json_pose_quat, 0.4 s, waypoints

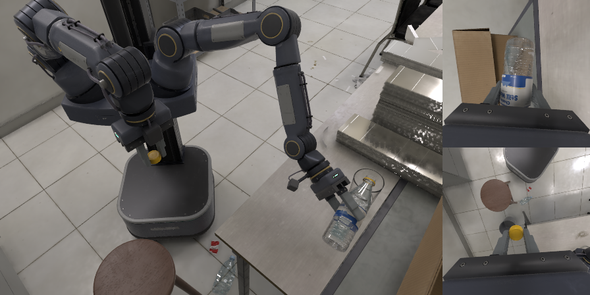R 518 171 293, 0 0 -100, -63 78 0, 30. L 595 638 96, 79 47 -38, -36 -13 -92, 56. Camera 982 340 824, -67 -2 -75, 3 100 -6
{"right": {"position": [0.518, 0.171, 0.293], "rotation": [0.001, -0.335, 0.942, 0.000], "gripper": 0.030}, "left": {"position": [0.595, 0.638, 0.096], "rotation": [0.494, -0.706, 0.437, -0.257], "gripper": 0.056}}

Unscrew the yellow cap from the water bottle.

{"right": {"position": [0.519, 0.171, 0.293], "rotation": [0.001, -0.336, 0.942, 0.000], "gripper": 0.000}, "left": {"position": [0.596, 0.640, 0.100], "rotation": [0.488, -0.717, 0.418, -0.272], "gripper": 0.052}}
